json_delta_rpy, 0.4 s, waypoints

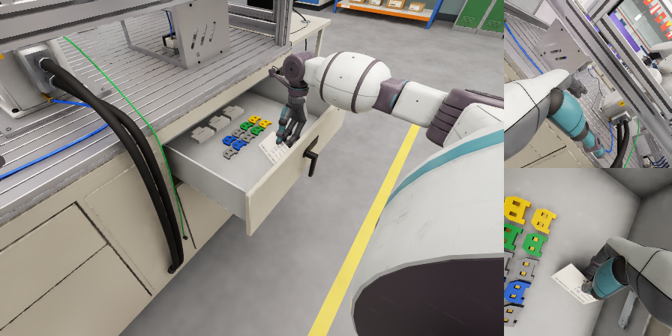R 568 -693 624, 4 69 -72, -26 -69 -67, 0, tips 21 46 153, 30 65 154, 6 64 154. L 674 -4 976, 61 -77 -19, -77 -63 9, 119, tips 21 13 152, 30 -130 154, 6 -130 154. Camera 237 -65 1192, 42 -57 -71, -81 -59 0

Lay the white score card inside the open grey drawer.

{"right": {"position": {"x": -1.1, "y": -4.5, "z": -0.8}, "rotation": {"roll": -0.1, "pitch": 0.0, "yaw": 0.0}, "grip": 0.03, "thumb": {"thumb_x": -0.1, "thumb_y": -3.9, "thumb_z": 0.1}, "index": {"index_x": 0.0, "index_y": 3.8, "index_z": 0.1}, "middle": {"middle_x": 0.0, "middle_y": 3.8, "middle_z": 0.2}}, "left": {"position": {"x": 0.0, "y": -0.1, "z": 0.1}}}
